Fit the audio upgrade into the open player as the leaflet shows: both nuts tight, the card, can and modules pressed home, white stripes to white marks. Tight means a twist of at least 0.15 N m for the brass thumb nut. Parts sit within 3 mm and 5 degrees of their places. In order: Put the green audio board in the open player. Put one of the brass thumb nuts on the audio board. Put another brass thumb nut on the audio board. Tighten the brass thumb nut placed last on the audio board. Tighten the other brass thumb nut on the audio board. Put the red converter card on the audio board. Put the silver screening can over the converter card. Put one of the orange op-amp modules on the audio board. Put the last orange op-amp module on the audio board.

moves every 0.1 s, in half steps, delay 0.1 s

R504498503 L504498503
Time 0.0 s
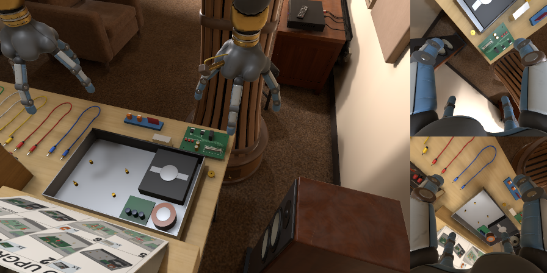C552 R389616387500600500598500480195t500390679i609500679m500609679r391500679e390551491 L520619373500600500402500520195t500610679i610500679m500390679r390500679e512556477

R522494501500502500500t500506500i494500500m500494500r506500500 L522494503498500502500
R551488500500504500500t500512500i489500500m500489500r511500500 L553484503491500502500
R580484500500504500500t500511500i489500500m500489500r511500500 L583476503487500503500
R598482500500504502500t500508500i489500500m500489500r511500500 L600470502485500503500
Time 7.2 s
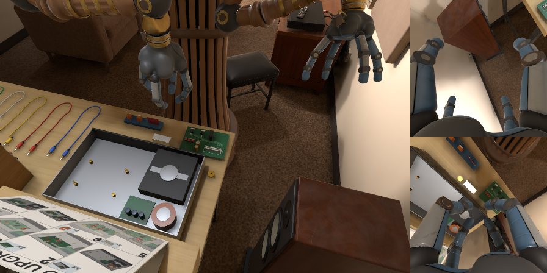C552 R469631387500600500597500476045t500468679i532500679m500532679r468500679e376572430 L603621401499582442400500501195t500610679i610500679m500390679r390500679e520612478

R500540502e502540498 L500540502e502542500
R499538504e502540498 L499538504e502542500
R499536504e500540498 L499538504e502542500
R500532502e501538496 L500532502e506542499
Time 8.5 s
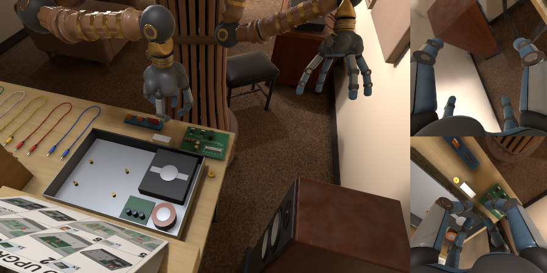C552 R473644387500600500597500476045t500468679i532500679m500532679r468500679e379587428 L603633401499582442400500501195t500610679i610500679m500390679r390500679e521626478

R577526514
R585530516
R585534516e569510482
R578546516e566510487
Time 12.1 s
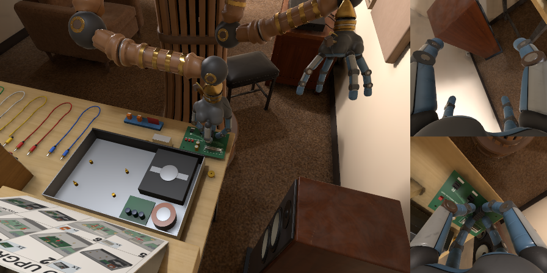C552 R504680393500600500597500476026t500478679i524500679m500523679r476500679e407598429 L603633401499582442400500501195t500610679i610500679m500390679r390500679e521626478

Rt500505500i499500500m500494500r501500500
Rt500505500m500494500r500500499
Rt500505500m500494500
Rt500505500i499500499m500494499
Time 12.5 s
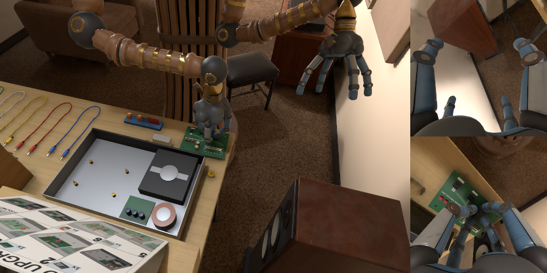C552 R504680393500600500597500476013t500484679i524500680m500516680r476500680e407598429 L603633401499582442400500501195t500610679i610500679m500390679r390500679e521626478

hold
Rt500507495i487500494m500488493r513500494
Rt500514490i476500487m500478485r523500487
Rt500520486i470500481m500470479r530500481
Rt500519488i471500482m500472480r529500482
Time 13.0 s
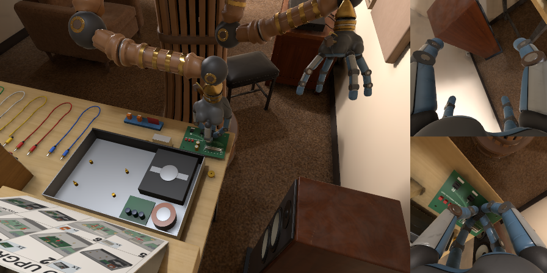C552 R504680393500600500597500476008t500486678i521500679m500514679r478500679e407598429 L603633401499582442400500501195t500610679i610500679m500390679r390500679e521626478

R500494502m500472481
R500490502
R498476502e496488489
R496454499e491482484
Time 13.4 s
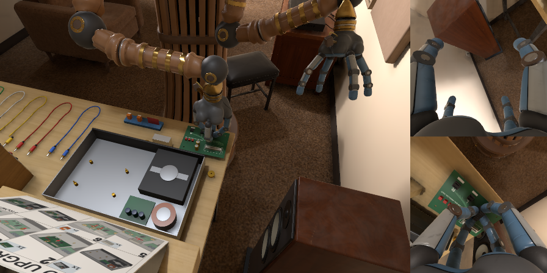C552 R504678393500600500597500476008t500486678i521500678m500514678r478500678e406597428 L603633401499582442400500501195t500610679i610500679m500390679r390500679e521626478

R485434495e483478484
R466424489e468476485
R444434476e455476491
R423460468e443482500
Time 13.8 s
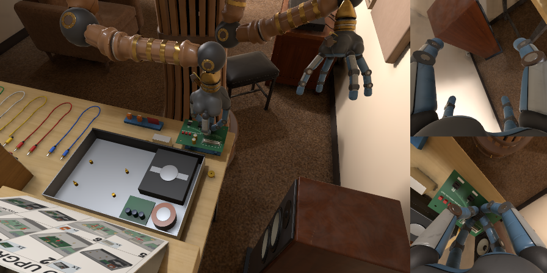C552 R499664390500600499597500476008t500486678i521500678m500514678r478500678e399592425 L603633401499582442400500501195t500610679i610500679m500390679r390500679e521626478

R410482461502502500500e437486507
R407494458e438488514
R407498458e442486514
R407498458e444486515
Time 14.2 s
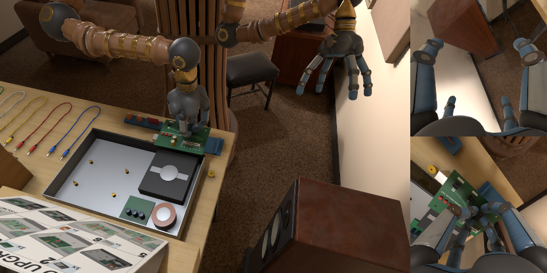C552 R480661382501600500597499475008t500486678i521500678m500514678r478500678e385590428 L603633401499582442400500501195t500610679i610500679m500390679r390500679e521626478

R406498460500502502500e446486513
R408498460e450484514
R409498458e452484514
R409498458e456482513
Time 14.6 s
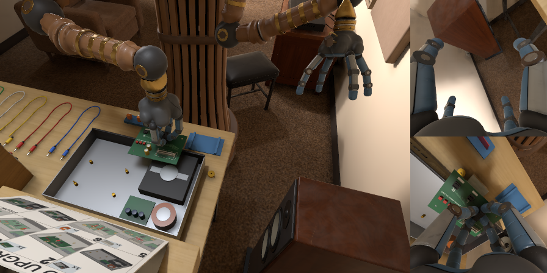C552 R460661372500600500597500475008t500486678i521500678m500514678r478500678e373587432 L603633401499582442400500501195t500610679i610500679m500390679r390500679e521626478

R409498458e459482512
R408498460500502502500e463482513
R407498458e465482511
R407498458e467480510
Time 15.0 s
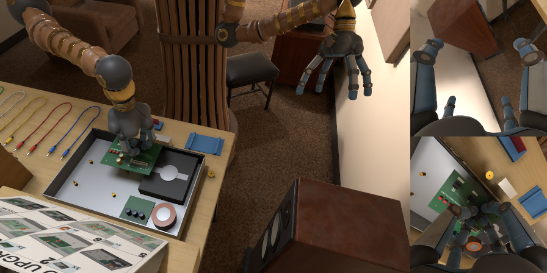C552 R440661363500600500597500474008t500486678i521500678m500514678r478500678e364583435 L603633401499582442400500501195t500610679i610500679m500390679r390500679e521626478

R414504462e474484507
R423516466500502500500e482490507
R440526473e493498505
R464534484e504506503
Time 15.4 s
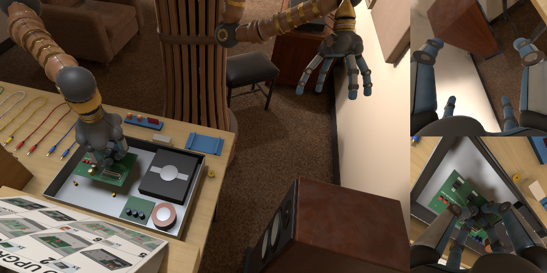C552 R421664354500600501596500473008t500486678i521500678m500514678r478500678e360581437 L603633401499582442400500501195t500610679i610500679m500390679r390500679e521626478

R487532495498500502500e508508502
R498522502
R500508502
R502504502
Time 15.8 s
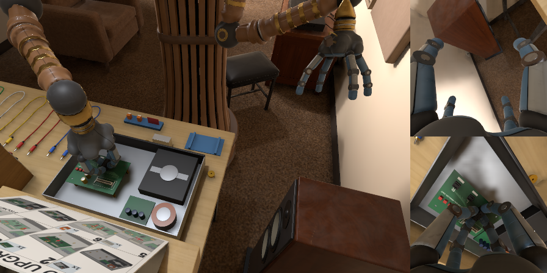C552 R418670352500600500596500473008t500486678i521500678m500514678r478500678e360582438 L603633401499582442400500501195t500610679i610500679m500390679r390500679e521626478

R502502502
hold
hold
hold
hold
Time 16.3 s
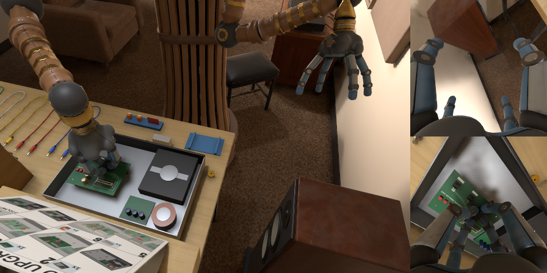C552 R418671352500600500596500473008t500486678i521500678m500514678r478500678e361583438 L603633401499582442400500501195t500610679i610500679m500390679r390500679e521626478

hold
R504496503
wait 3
R500502498
R499508496
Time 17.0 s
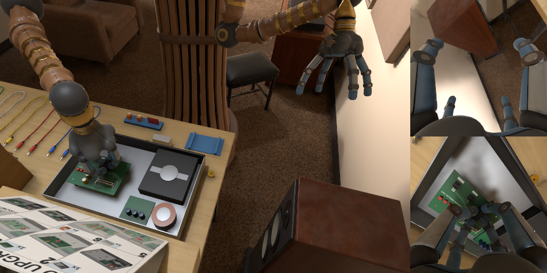C552 R418671352500600500596500473008t500486678i521500678m500514678r478500678e361583438 L603633401499582442400500501195t500610679i610500679m500390679r390500679e521626478

R498508498
R500506500
R502506502
R502506502
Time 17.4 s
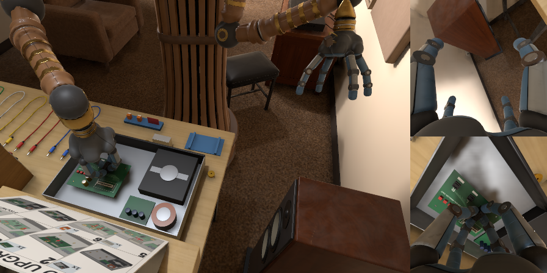C552 R418673351500600500596500473008t500486678i521500678m500514678r478500678e362583437 L603633401499582442400500501195t500610679i610500679m500390679r390500679e521626478

R500504502
hold
Rr528501483
hold
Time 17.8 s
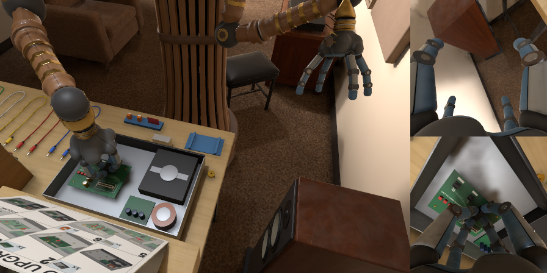C552 R418674351500600500596500473008t500486678i521500678m500514678r478500678e362584438 L603633401499582442400500501195t500610679i610500679m500390679r390500679e521626478

hold
R502502502
R502508502
R502510502
R500506502
R500502502
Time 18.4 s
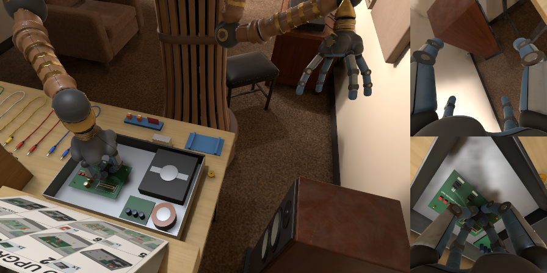C552 R418676352500600500596500473008t500486678i521500678m500514678r478500678e363584438 L603633401499582442400500501195t500610679i610500679m500390679r390500679e521626478

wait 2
Rt500514491i479499488m501479486r522501488
Rt500505497i492500496m500492496r508500496
Rt500499500i501500500m500501500r499500500
Rt500499500i501500500m500501500r499500500
Rt500498500i501500500m500501500r499500500
Rt500498500i502500500m500502500r498500500
